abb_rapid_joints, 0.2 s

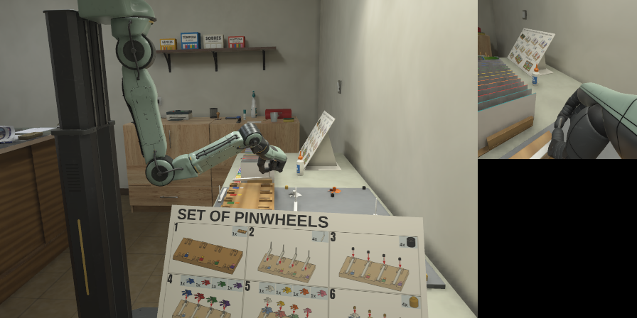R joints -9 2 114 34 -79 -7, 522 230 97, -12 43 -89, 88 47 11, 0, tips 22 45 128, 25 64 130, 8 54 76, -14 52 67. Torso joints 658. Base. Camera 476 -1281 498, -5 97 -22, 100 5 -2
MoveAbsJ [-8.9,1.8,113.8,34.3,-78.9,-7.0], vmax, fine, tool0;
g_MoveTo 0.0;
Set_thumb [22.2,45.1,128.0];
Set_index [25.1,63.5,130.0];
Set_middle [8.1,53.8,75.6];
Set_ring [-13.5,52.2,67.2];
Set_torso [658.0];
Set_base [0.0,0.0,0.0];

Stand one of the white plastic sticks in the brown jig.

MoveAbsJ [-9.2,0.8,113.6,34.0,-76.6,-7.7], vmax, fine, tool0;
Set_thumb [23.3,51.0,125.1];
Set_index [25.9,58.2,127.4];
Set_middle [8.1,53.1,76.3];
Set_ring [-13.5,52.3,67.2];
Set_base [0.2,0.0,0.0];
